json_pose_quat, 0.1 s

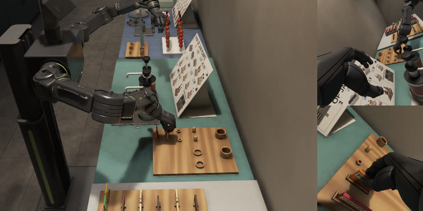R 518 -147 56, 0 0 -100, 100 1 0, 0, tips 13 34 105, 20 46 105, 5 46 106, -8 34 54, -18 33 49. L 477 297 335, 0 -39 -92, -51 79 -34, 54, tips 13 -6 105, 20 -73 105, 6 -73 105, -8 -34 55, -18 -33 50. Base. Camera 475 -1217 957, 0 81 -58, 100 -1 -1
{"right": {"position": [0.518, -0.147, 0.056], "rotation": [0.001, -0.705, -0.709, 0.000], "gripper": 0.000, "thumb": [0.013, 0.034, 0.105], "index": [0.020, 0.046, 0.105], "middle": [0.005, 0.046, 0.106], "ring": [-0.008, 0.034, 0.054], "little": [-0.018, 0.033, 0.049]}, "left": {"position": [0.477, 0.297, 0.335], "rotation": [0.053, 0.257, -0.946, 0.192], "gripper": 0.054, "thumb": [0.013, -0.006, 0.105], "index": [0.020, -0.073, 0.105], "middle": [0.006, -0.073, 0.105], "ring": [-0.008, -0.034, 0.055], "little": [-0.018, -0.033, 0.050]}, "base": [0.000, 0.000, 0.000]}

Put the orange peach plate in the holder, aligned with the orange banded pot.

{"right": {"position": [0.518, -0.147, 0.080], "thumb": [0.015, 0.052, 0.097], "index": [0.018, 0.037, 0.101], "middle": [0.005, 0.035, 0.100], "ring": [-0.008, 0.034, 0.052], "little": [-0.017, 0.034, 0.047]}, "left": {"little": [-0.018, -0.033, 0.049]}}
